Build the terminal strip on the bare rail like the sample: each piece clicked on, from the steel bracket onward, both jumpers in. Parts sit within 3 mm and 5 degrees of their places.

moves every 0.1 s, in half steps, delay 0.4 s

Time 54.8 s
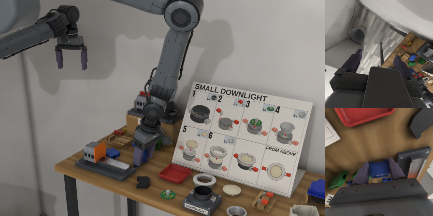C521 R481674569479597516441500419055e514539530 L408614654500600500598500479094e341587601

R437452481498496501500
R416454475498496501500
R406460472500494500500
R404476473501494502500
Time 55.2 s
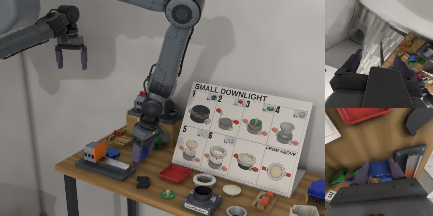C521 R479670569479597516441501419055e514536530 L408614654500600500598500479094e341587601

R414494476501496502500
R442510490
R473520501500498500500
R493516504
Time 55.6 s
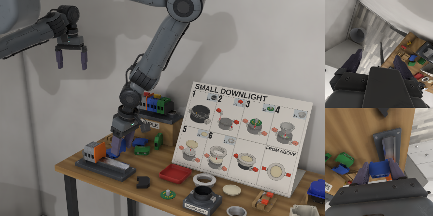C521 R461661563479597514445500417055e515532528 L408614654500600500598500479094e341587601

hold
hold
hold
hold
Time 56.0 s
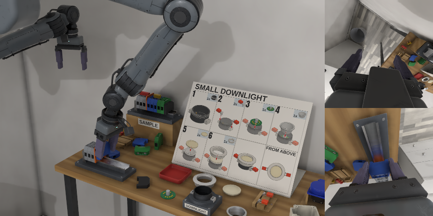C521 R450663561478597514446500416055e513539528 L408614654500600500598500479094e341587601

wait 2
R498504501
R495510504
R495514504
R498514501e499510509
R502514499
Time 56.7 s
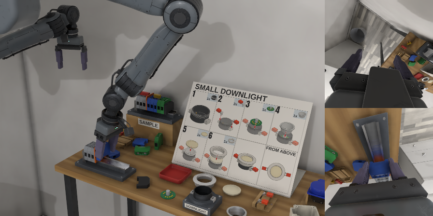C521 R450663561478597514446500416055e513540528 L408614654500600500598500479094e341587601

R502516499
R502518499
R502524499
R502522499
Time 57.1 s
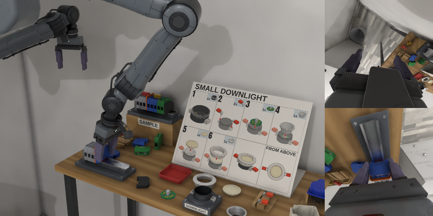C521 R449666562478597514446500416055e512542529 L408614654500600500598500479094e341587601

hold
hold
R502510499
R500498500500500500500
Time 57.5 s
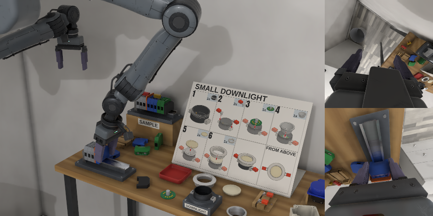C521 R449667562477596515446500416055e512543530 L408614654500600500598500479094e341587601

R500496500
hold
hold
hold
R500496500500500500515
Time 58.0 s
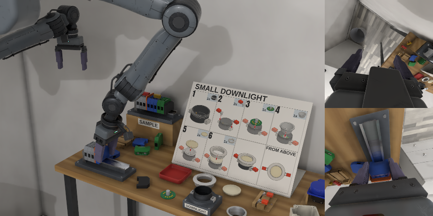C521 R449667562478596515446500416055e512543529 L408614654500600500598500479094e341587601

hold
hold
hold
R502498499
R500484500
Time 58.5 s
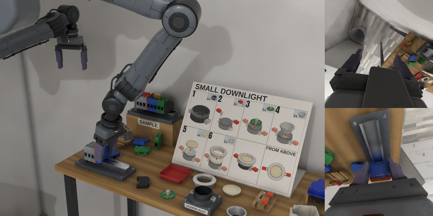C521 R449667562478596515446500416055e512543529 L408614654500600500598500479094e341587601

R501464502
R501434504500494500500
R501412510498482501500
R502418531497454499500
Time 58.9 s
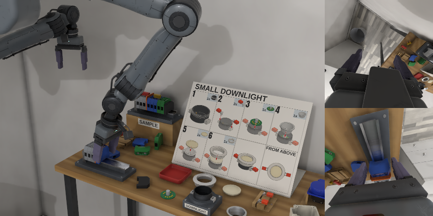C521 R449666562478596514446500416070e512542529 L408614654500600500598500479094e341587601

R503440547497428497500
R506474555496416499500
R508510556495412504500
R508546556496414508500
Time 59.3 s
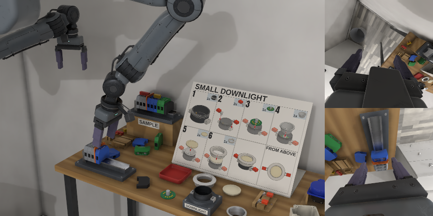C521 R449650564476597511456500410070e515532528 L408614654500600500598500479094e341587601

R506574555497418509500e470588582
R503588547497428511500
R504590539499442511500
R504572520500466506500
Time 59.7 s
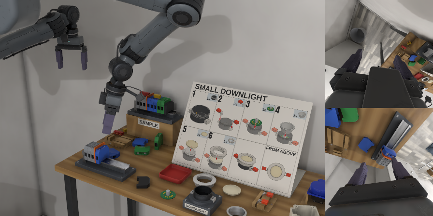C521 R451647576474596493519498402070e515537536 L408614654500600500598500479094e341587601

R502546506501488502500
R503522501
hold
hold
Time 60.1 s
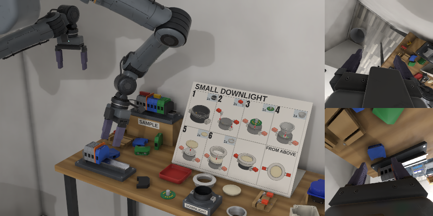C521 R451666585473594478563500423070e507555553 L408614654500600500598500479094e341587601

hold
hold
hold
hold
R497518499
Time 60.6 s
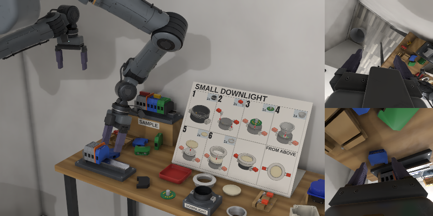C521 R452670586474594478565500424070e504558555 L408614654500600500598500479094e341587601

R497534499
R497532499
R500520500500500500460
R501510502500500500460
R501502502500500500460
hold
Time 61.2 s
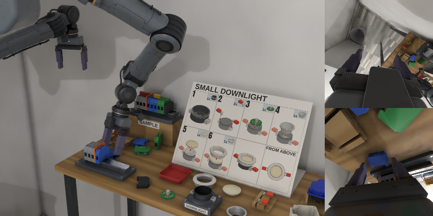C521 R451674585474594478565500424070e503560556 L408614654500600500598500479094e341587601

R502500499501500497460
R500500500501500497490
R500498500500500500490
R499484498501498504490
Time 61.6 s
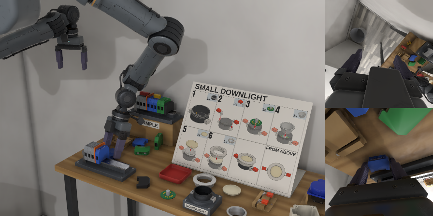C521 R451677585473594478565500424056e502562556 L408614654500600500598500479094e341587601

R501462496506496506500
R502432487520488516500
R503406476534478527500
R503394465547472533500
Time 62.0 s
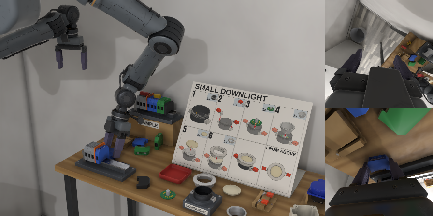C521 R451677585474594478565500424055e502562556 L408614654500600500598500479094e341587601

R501398466556468534500
R499414466564464527500
R502436468568460521500
R504456467572460514500
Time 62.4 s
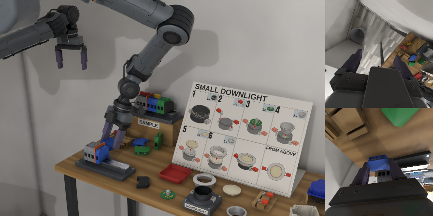C521 R452662583465593489571519432055e510549545 L408614654500600500598500479094e341587601

R504470469575460509500
R504486469577460502500
R506500468577460497500
R504514467576460494500
